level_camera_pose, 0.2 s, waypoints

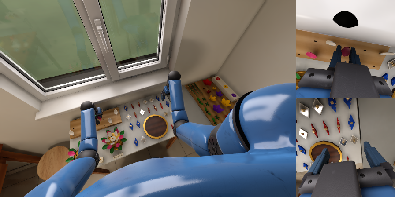R 160 742 506, 0 100 0, 94 0 33, 94. L -391 840 388, -8 98 17, 94 1 35, 24. Base. Camera 1705, 0 83 55, 100 0 0
R540685377500600500594500533094 L402710347492598517594501535024 B500500500

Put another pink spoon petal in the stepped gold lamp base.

R540685376500600500594500533094 L397708335492598518593501537023
